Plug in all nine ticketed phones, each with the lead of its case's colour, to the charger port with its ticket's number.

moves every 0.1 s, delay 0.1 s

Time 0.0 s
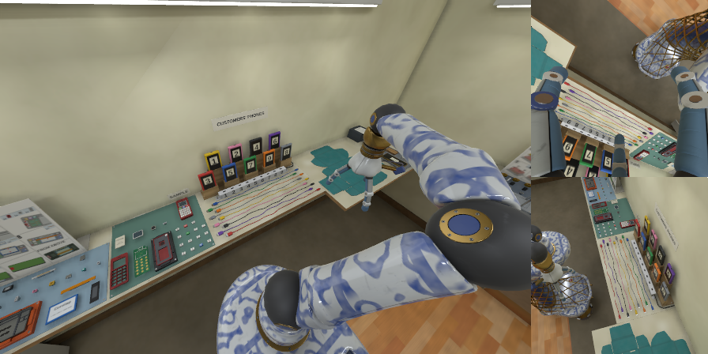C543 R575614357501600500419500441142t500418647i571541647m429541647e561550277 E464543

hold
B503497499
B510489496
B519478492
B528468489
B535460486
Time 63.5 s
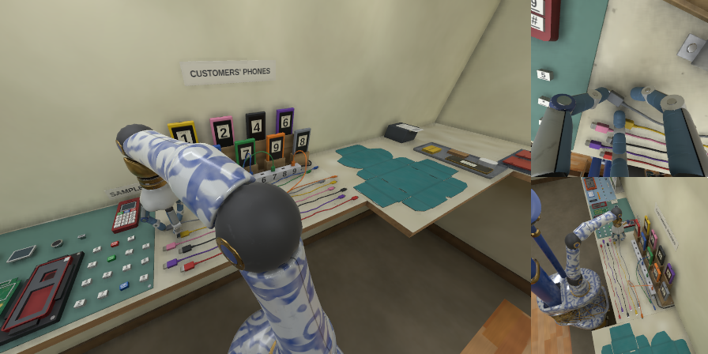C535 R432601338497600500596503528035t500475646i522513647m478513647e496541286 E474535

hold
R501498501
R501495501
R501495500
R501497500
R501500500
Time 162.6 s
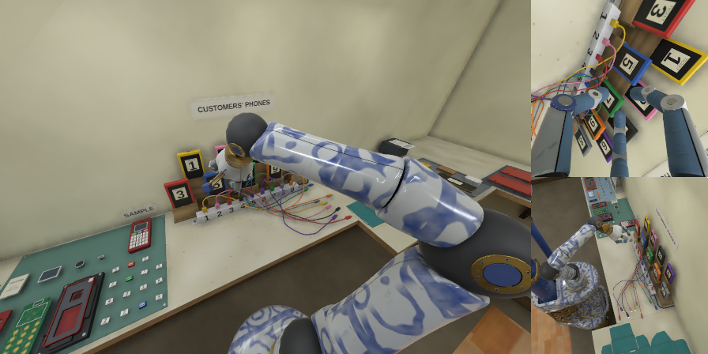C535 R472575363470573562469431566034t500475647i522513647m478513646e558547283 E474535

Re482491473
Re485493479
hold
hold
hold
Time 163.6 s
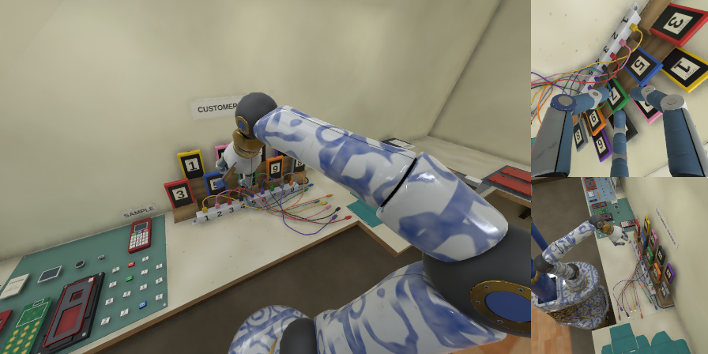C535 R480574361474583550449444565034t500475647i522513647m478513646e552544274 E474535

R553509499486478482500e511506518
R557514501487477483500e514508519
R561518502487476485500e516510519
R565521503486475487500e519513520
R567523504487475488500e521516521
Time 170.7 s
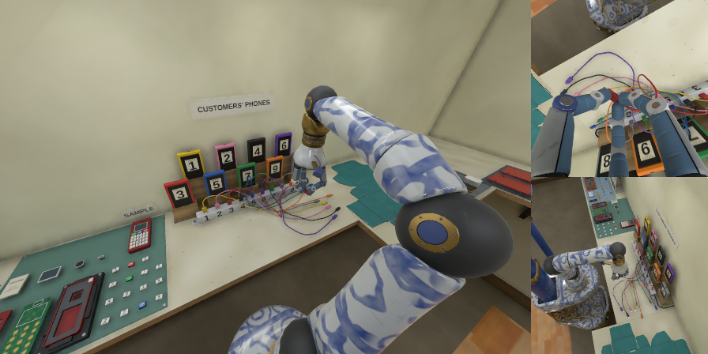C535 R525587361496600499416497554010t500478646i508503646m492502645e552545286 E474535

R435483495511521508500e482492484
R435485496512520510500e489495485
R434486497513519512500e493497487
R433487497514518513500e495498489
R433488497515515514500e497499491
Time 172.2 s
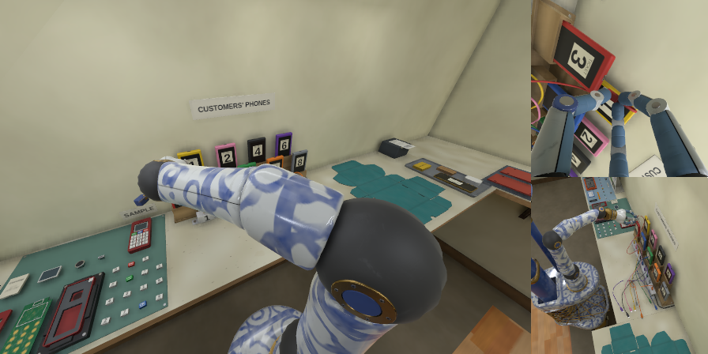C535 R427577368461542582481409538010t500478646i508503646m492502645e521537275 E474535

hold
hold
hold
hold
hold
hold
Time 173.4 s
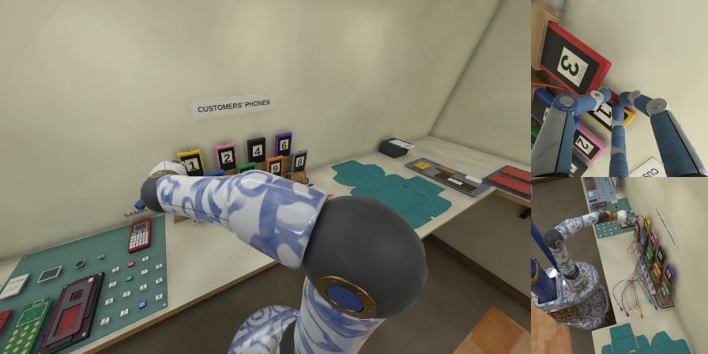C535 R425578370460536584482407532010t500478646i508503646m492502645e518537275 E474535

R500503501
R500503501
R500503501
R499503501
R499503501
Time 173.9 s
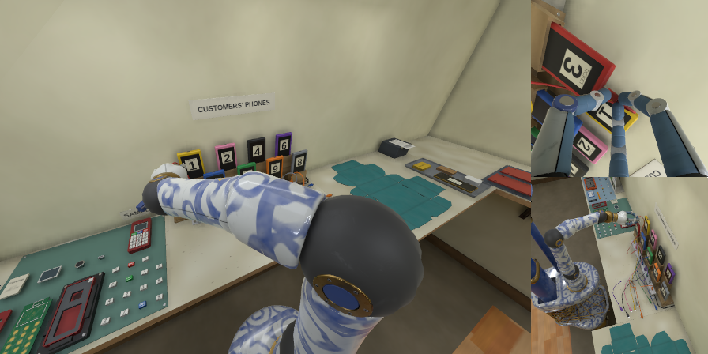C535 R425580370460536584482407532009t500478646i507503646m492502645e517537276 E474535

R500506500
R500508500
R500508500
R500506501500499499500
hold
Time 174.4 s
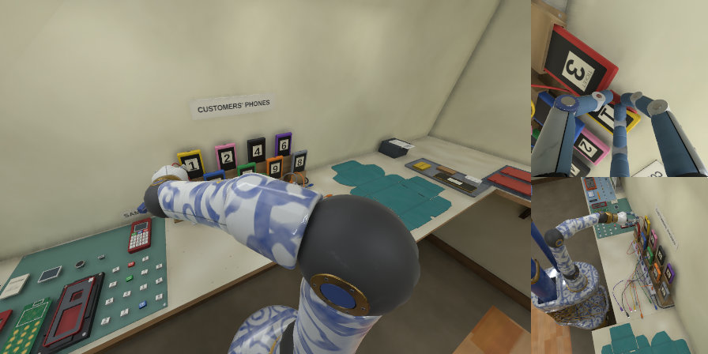C535 R425581370459535584483407531010t500481645i507506647m492506646e517537276 E474535

hold
R500507501
R500509501498501499500
R500508501492501496500
R500506502486501492500i481485486
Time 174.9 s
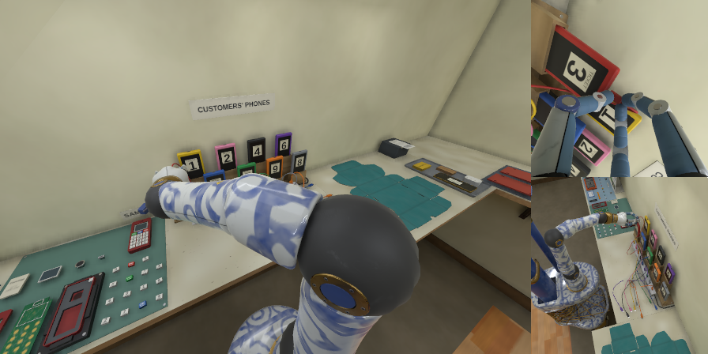C535 R425582370460537584482407532010t500483644i507508647m492508646e517537276 E474535

R500505502483500491500
R499504502481500491500t500502500m519488488
R499504502481500491500
R499505502487500493500i480487487
Rt500501500i479487487m519489488
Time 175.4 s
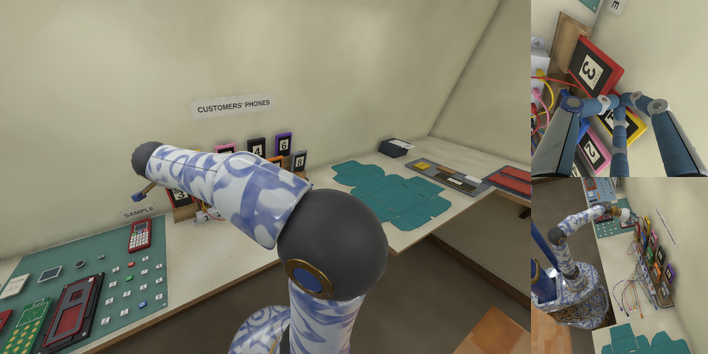C535 R425581370467564570470423556002t500491641i508505646m492504646e512537279 E474535

hold
R500500501500500500500
Rt500501500i479487486
Ri479489486m520491487
Rt500503499m520492488
Ri478490486
hold
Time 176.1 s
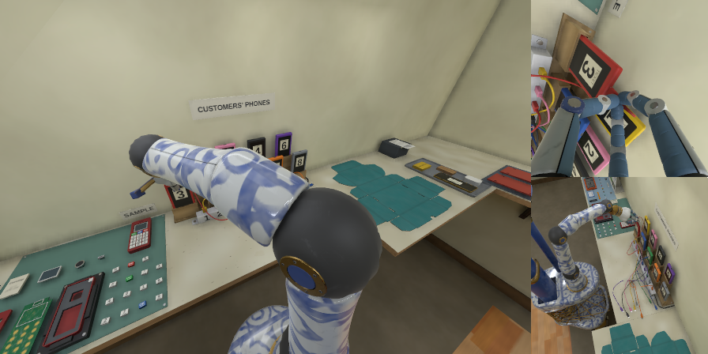C535 R425580370467565569470424557000t500491641i507501647m492501646e512537279 E474535

Rm521492487
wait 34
R500502501i479491487m519493488
R500501501t500496501i490497493m509499494
Rt500488504i506507498m494507499
R500501500t500485505i514511500m486512501
R501499499t500488504i515512500m485513501
R501496497i512508501m489508501
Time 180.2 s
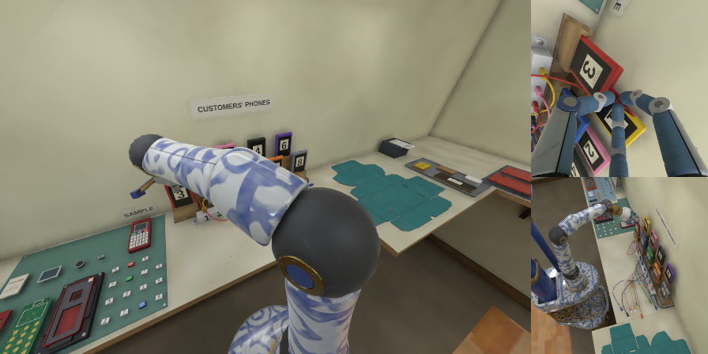C535 R425581370468565569469424558014t500481645i512506645m488505645e511537279 E474535

R503494494i505503500m496503500
R505491490500499499500
R513490485499496495500
R524490482498491489500
R541492481497486484500
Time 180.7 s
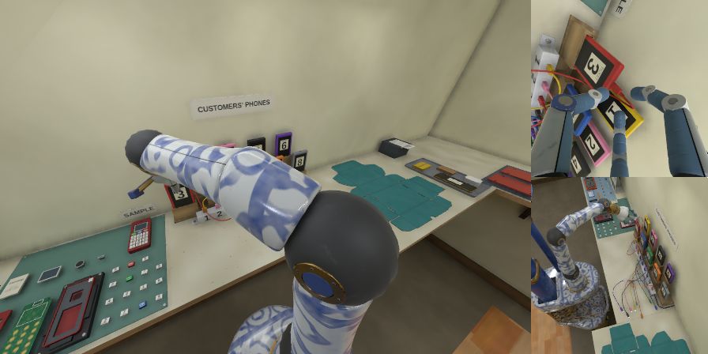C535 R428577366468566568466425557035t500475647i522513646m478513646e515537277 E474535

R555495483496483481500
R564499488496482481500
R566502493496482482500
R567505496495482483500e537507493
R567507498495482484500e535508497
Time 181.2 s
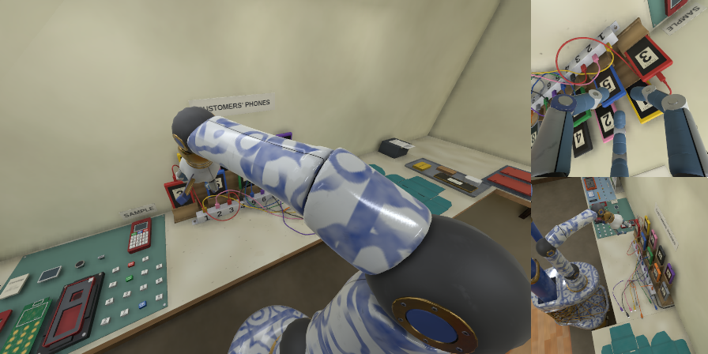C535 R456576358472579555431444545035t500475647i522513646m478513646e534538270 E474535

R566508501495482485500e532509498
R567510502495482485500e529510498
R567511503495482486500e527511500
R567512504495482487500e526511502
R567514506495481488500e524511504
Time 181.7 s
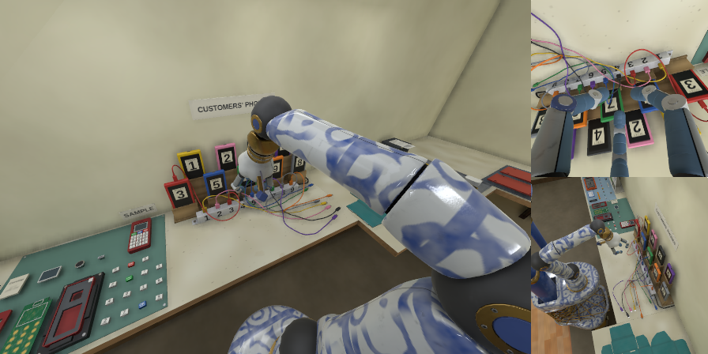C535 R490580357478589540408467522035t500475647i522513646m478513646e551544269 E474535

R565515507494481488500e522511507
R565517507494480488500e522512510
R565519508494480489500e522512512
R564521508494480490500e522513514
R564523509493479490500e522515517
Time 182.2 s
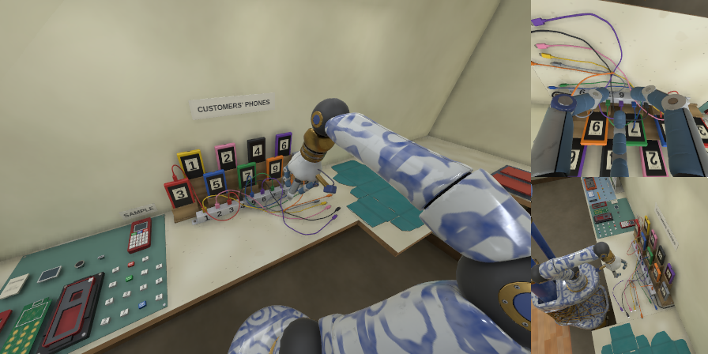C535 R524589360484596524402486490035t500475647i522513646m478513646e564550273 E474535

R561526510493478491500e522517520
R559531511492477491500e522520523
R554537512492476492500
R547542513491476493500
R531539510493480494500
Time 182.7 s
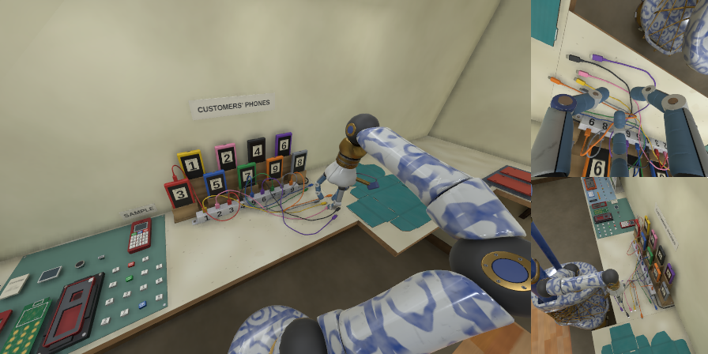C535 R555604364491599505412495452035t500475647i522513646m478513646e576560283 E474535

R514531507495486496500
R505517503497492497500
R502506502
hold
hold
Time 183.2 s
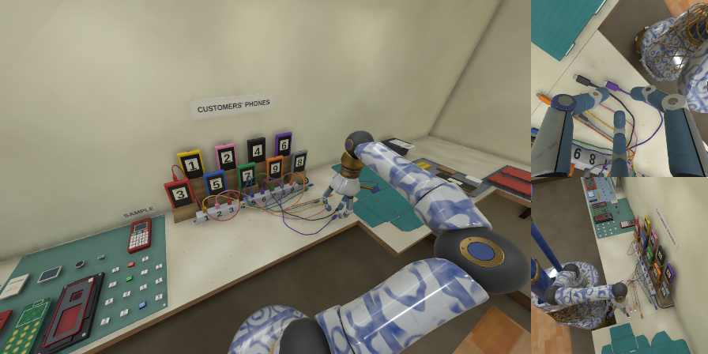C535 R564617367497600495425494434035t500475647i522513646m478513646e581567291 E474535

R500508501501500500500
R500515501
R500519501501499501500
R500518501
R500514501501499500500
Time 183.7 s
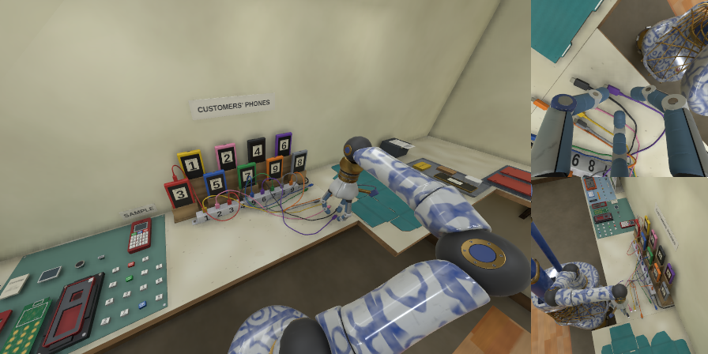C535 R564622367497600496425495434035t500475647i522513646m478513646e582568291 E474535

R499509501
R499504500
R500502500
hold
hold
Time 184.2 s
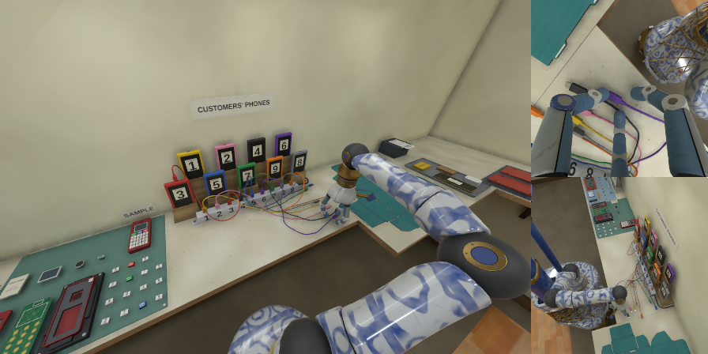C535 R563626368497600497426496433035t500475646i522513646m478513646e583570291 E474535

hold
Rt500499500i499499500m501499500
Ri497498500m503498500
hold
Ri497498501m503498501
Ri497498500m504498500
Ri496498500m504498500
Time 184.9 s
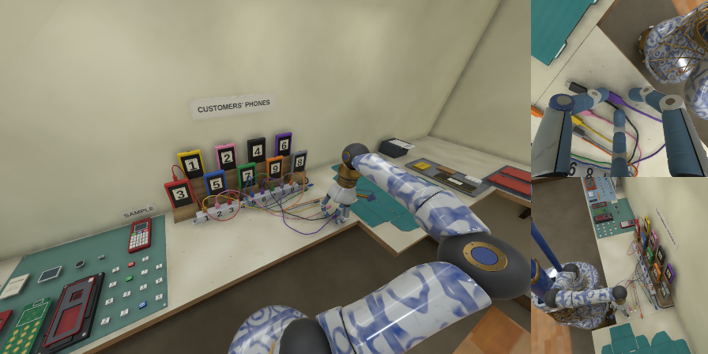C535 R563626368497600497426496433031t500475646i520511646m480511646e583570291 E474535

Rt500499501i495498500m505497500
Ri496498500m505497500
Ri496498500
Ri496497500m501499499
Ri496497500
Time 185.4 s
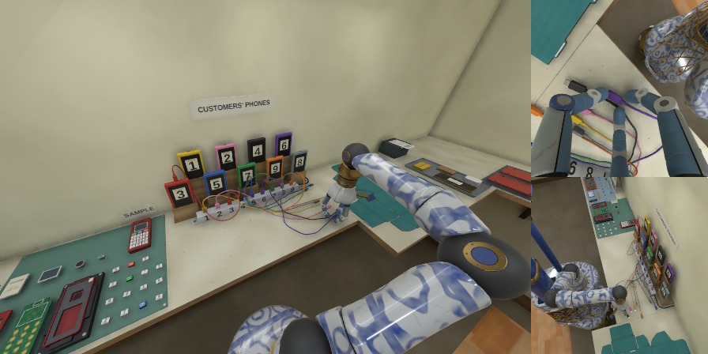C535 R563626368496600497426496433026t500474647i514508647m483510647e583570291 E474535

Ri496497500
Ri495498500
Ri495498500
Rt500506498i493496496m507496497
Rt500507498i493496495m508495497
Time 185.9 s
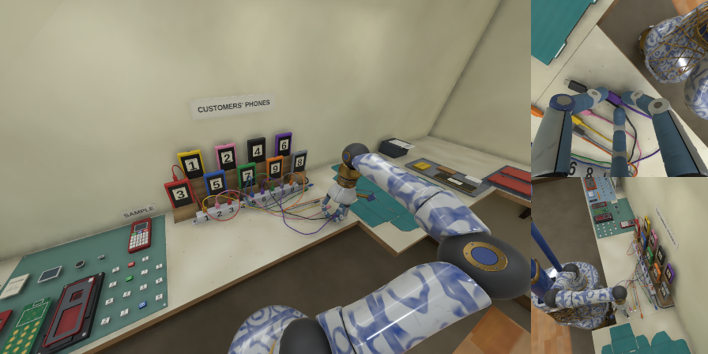C535 R563626368497600497426496433022t500474647i510506648m483510647e583570291 E474535

Rt500508498i493495495m509495497
Rt500508498m508496497
Rt500508497i492494495m508496496
R500500500t500509497i490493494m509495495
R500499500t500510496i489493493m510494494
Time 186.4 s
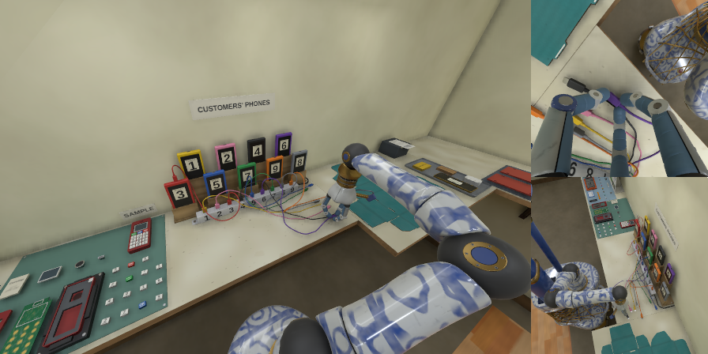C535 R563626368497600497426496433016t500476646i507505646m487508646e583570291 E474535

R500498500t500511496i488492492m511494494
R500496500t500511496i487492492m512493494
R500494500t500508497i486492492m513494494
R499490500t500510496i485492490m513494493
R499488500t500511495i484492489m514493492
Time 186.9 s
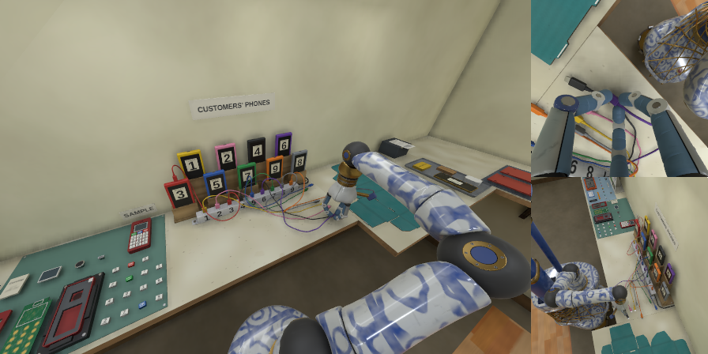C535 R564624367497600497426495433011t500480645i507503645m488505644e583569291 E474535

R500488499t500513494i482491488m515493491
R500492499
R500497500
hold
hold
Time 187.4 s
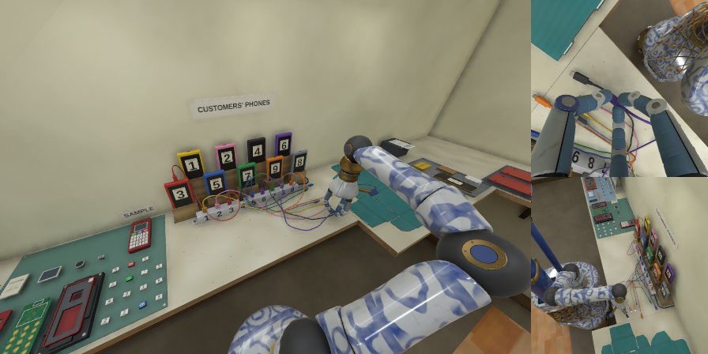C535 R563620367497600497426495433010t500480646i507503645m489505644e582568291 E474535

R500484499503506502500
R499467500506513503500
R495453503509519506500
R490449509510523508500
R486450514511525509500
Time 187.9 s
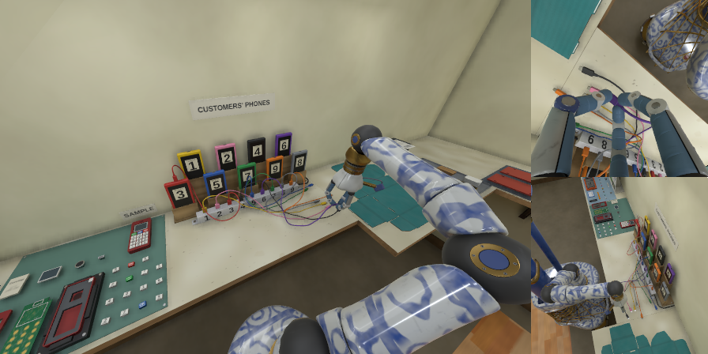C535 R562608368492600505416497446010t500480646i507503645m489505644e579564286 E474535

R483453518511525510500
R481457522510525512500
R480460524510524514500e489491503
R478463526510523515500e490493505
R477464527509523516500
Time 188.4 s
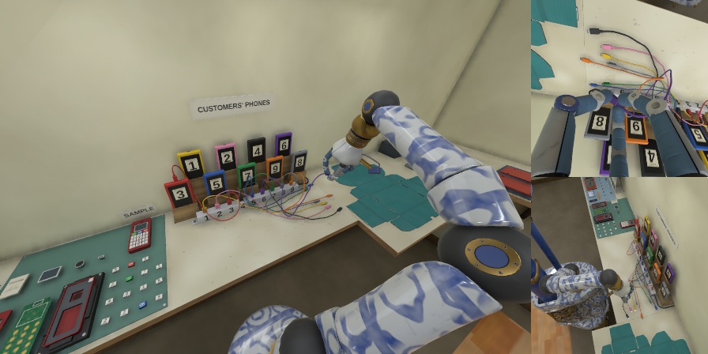C535 R553584378482594530402485486010t500480646i506503645m489505644e571556285 E474535

R476467529508523517500
R475469530508522518500
R475472531508521519500
R474474533508521520500
R475478534507520521500
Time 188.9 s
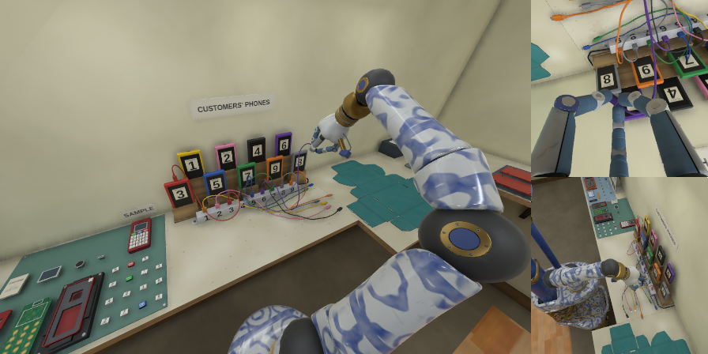C535 R540567394471580552413456520010t500480646i506503645m489505644e564552289 E474535

R475481534507519522500
R475485535507517523500
R474489536506516524500
R475496538506516525500
R476502537505514525500
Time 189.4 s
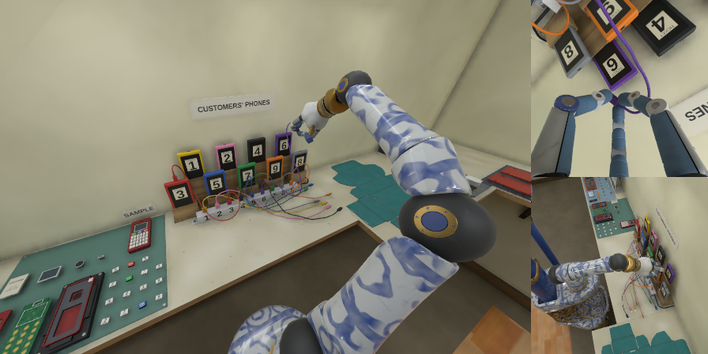C535 R527557413464561571447424538010t500480646i506502645m489505644e559550294 E474535

R481508531504511520500
R487511522503507514500
R494508511502504508500
R499504504
R500501500501500500500
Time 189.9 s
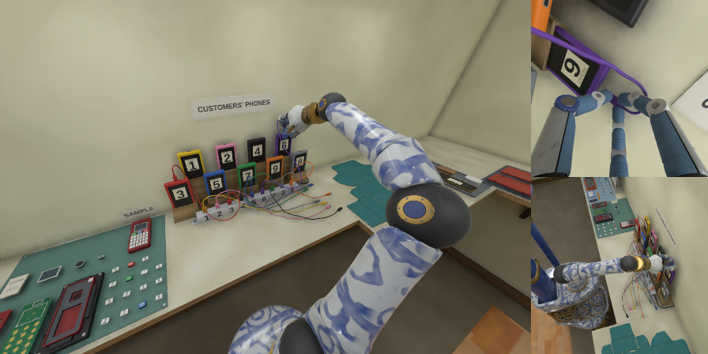C535 R518559427460544580480410539010t500480646i506503645m489505644e558551299 E474535

R500501500
hold
hold
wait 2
Rt500508496i488494493m510496495
hold
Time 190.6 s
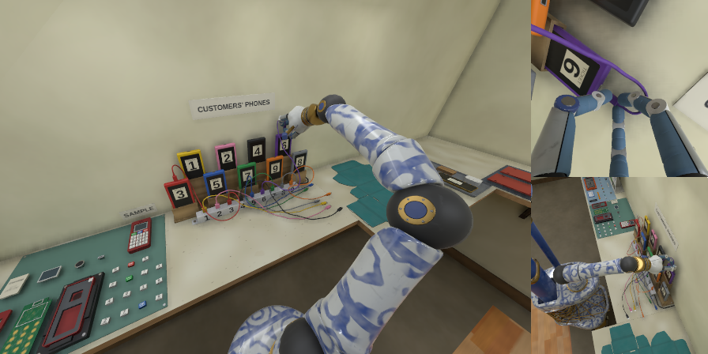C535 R518559427460543581480410539010t500480646i506503645m489505644e558551299 E474535

R499500500
hold
hold
hold
hold
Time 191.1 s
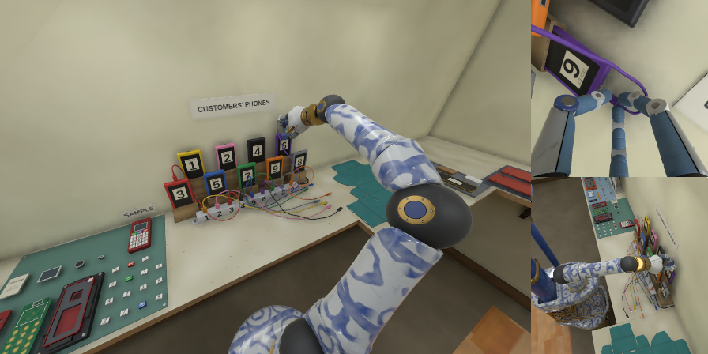C535 R518559427460543581480410539011t500480646i507503645m489505644e558551299 E474535

hold
hold
hold
R500502499501500499500
R500504498502500498500
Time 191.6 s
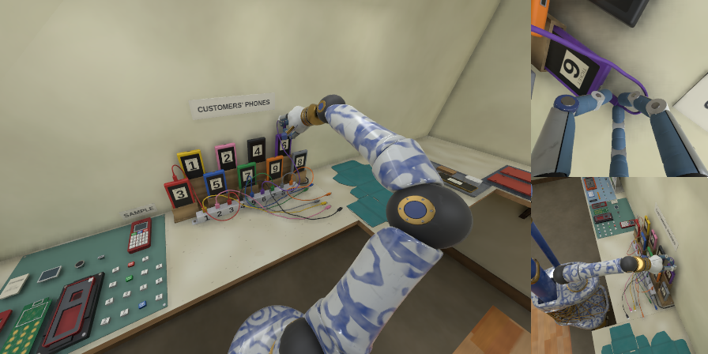C535 R518559427460543581480410538011t500480646i507503645m489505644e558551299 E474535

R500504498
R500503499
R500502500
R500502501
R500503502
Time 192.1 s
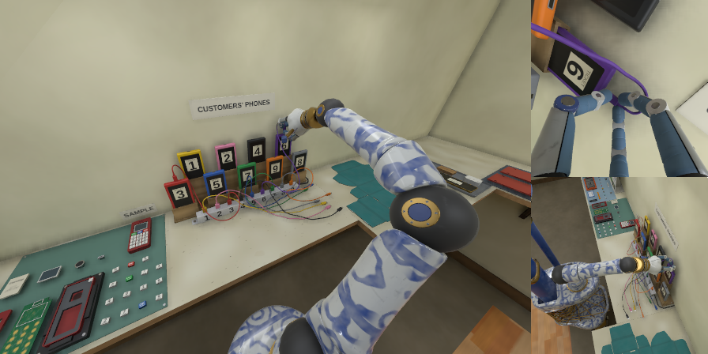C535 R518561427461543582478410537011t500480645i507503645m489505644e559551298 E474535

R499504501t500509496m511495494
R500506500t500511496i485492491m513494493
R500509500t500512495i483491489m515492492
Ri482489488m516491491
Rt500511495i481488487m516489490
